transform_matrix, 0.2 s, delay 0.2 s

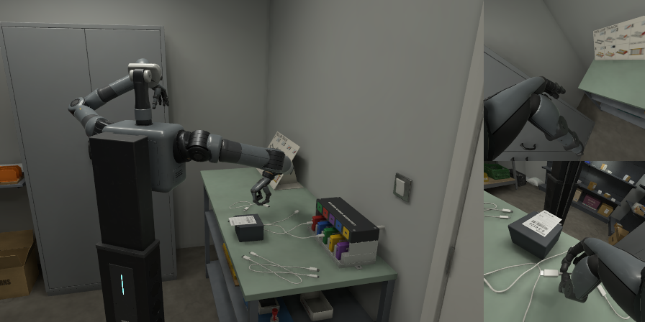R 419 -387 944, -16 -24 -96, -54 83 -12, 0, tips 16 37 108, 24 50 109, 6 45 63, -14 42 57. L 521 207 1385, 0 0 -100, -100 0 0, 96, tips 17 13 122, 29 -106 123, 6 -107 125, -18 -107 121. Base. Camera -1116 -776 1668, 91 29 -30, 31 -95 1
right matrix: -0.825 -0.542 -0.159 0.419 -0.500 0.832 -0.240 -0.387 0.263 -0.118 -0.958 0.944; gripper: 0.000; thumb: 0.016 0.037 0.108; index: 0.024 0.050 0.109; middle: 0.006 0.045 0.063; ring: -0.014 0.042 0.057
left matrix: 0.000 -1.000 -0.001 0.521 -1.000 0.000 -0.001 0.207 0.001 0.001 -1.000 1.385; gripper: 0.096; thumb: 0.017 0.013 0.122; index: 0.029 -0.106 0.123; middle: 0.006 -0.107 0.125; ring: -0.018 -0.107 0.121
base: 0.000 0.000 0.000

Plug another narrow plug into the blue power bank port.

right matrix: -0.545 -0.837 -0.057 0.364 -0.801 0.539 -0.262 -0.461 0.250 -0.097 -0.963 0.945; thumb: 0.020 0.053 0.099; index: 0.023 0.035 0.098; ring: -0.013 0.042 0.057
left matrix: 0.000 -1.000 -0.001 0.521 -1.000 0.000 0.000 0.207 0.000 0.001 -1.000 1.385
